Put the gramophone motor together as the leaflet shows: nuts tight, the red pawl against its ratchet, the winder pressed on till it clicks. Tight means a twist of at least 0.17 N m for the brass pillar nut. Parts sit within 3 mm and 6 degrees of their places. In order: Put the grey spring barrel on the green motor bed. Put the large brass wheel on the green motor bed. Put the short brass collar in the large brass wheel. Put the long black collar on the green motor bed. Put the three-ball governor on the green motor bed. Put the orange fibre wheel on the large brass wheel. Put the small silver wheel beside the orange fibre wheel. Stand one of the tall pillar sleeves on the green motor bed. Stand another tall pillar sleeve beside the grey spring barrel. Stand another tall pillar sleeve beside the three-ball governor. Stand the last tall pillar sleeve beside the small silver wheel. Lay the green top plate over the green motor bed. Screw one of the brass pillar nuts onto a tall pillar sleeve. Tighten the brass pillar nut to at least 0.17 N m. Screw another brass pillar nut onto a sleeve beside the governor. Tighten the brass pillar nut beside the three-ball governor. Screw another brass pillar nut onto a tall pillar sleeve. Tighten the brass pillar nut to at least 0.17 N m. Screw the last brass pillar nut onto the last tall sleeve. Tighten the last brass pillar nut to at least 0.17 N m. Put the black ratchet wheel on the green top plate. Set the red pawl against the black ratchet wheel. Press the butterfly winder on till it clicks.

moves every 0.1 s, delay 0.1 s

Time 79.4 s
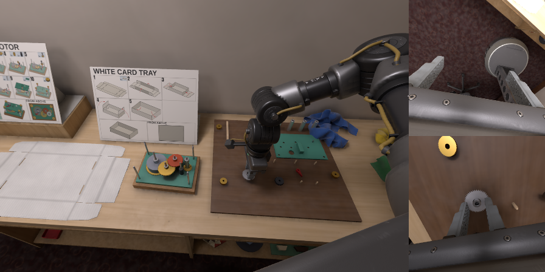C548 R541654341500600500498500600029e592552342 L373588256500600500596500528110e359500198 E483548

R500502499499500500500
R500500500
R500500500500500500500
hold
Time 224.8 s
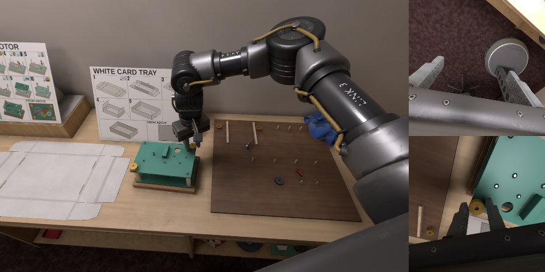C548 R491637358500600500412500452032e546545346 L373587256500600500596500528110e359499198 E483548

R500499500500496500500
R500499500500477500500
R500500500500457500500e495488498
R501500500500445500500
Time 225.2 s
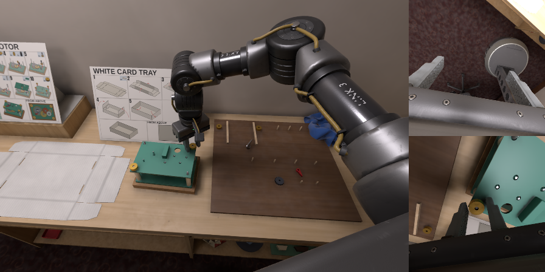C548 R491637358500600499424500435032e545543346 L373587256500600500596500528110e359499198 E483548

R500499500500443500500
R500499500500444500500
R500500500500444500500e495485497
R501500500500443500500
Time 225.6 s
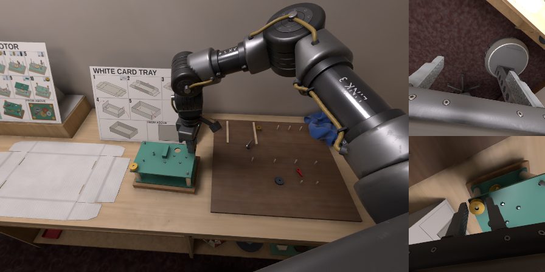C548 R491637358501600500494500400032e543538345 L373587256500600500596500528110e359499198 E483548

R500499500500443500500
R500500500500443500500
R500500500500443500500
R501500500500443500500e498493498
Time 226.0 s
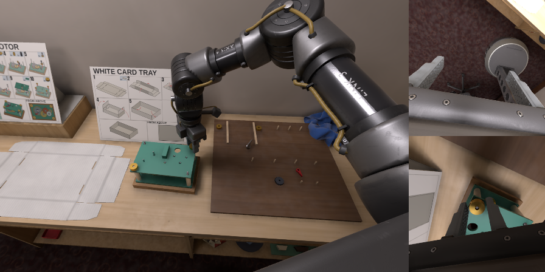C548 R491637358501600500568500427032e541533344 L373587256500600500596500528110e359499198 E483548

R500499500500444501500e501499500
R500500500500443501500e503502501
R500500500500444500500e502502501
R500500500500443500500
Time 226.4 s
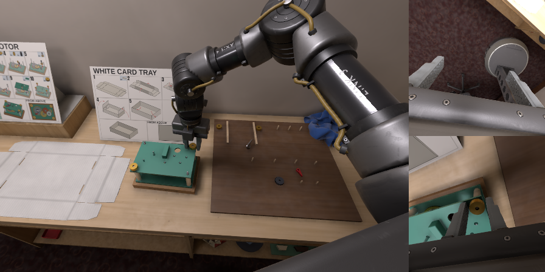C548 R491637358500600500600500499032e541533344 L373587256500600500596500528110e359499198 E483548

R500500500500443500500e500500500
R500500500500443500500e502503501
R500500500500443500500
R501500501500443500500e501499500
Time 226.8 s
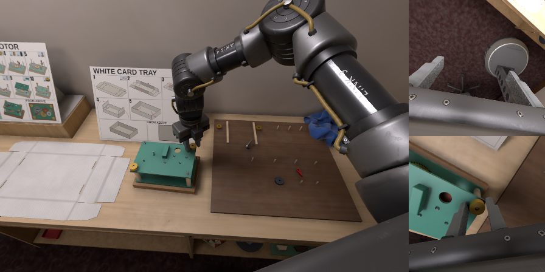C548 R491637358500600500570500571032e541533344 L373587256500600500596500528110e359499198 E483548

R501500500500443500500
R500500500500444500500e503503501
R500499500500443500500
R500500500500443500500e502502501
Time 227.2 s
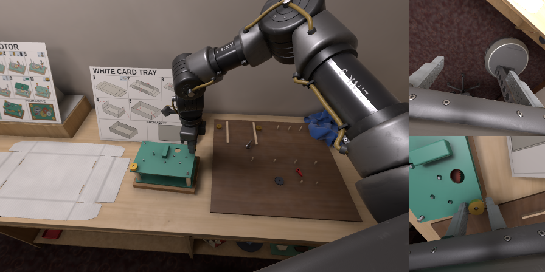C548 R491636358500600500497500600032e541533344 L373587256500600500596500528110e359499198 E483548

R500500500500447500500
R500501499499466500500
R500500500
hold
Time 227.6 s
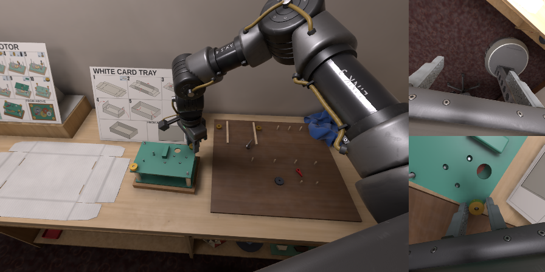C548 R491637358500600499441500580032e540532343 L373587256500600500596500528110e359499198 E483548

R500500500500500500500
hold
R501500499500500500468
hold
hold
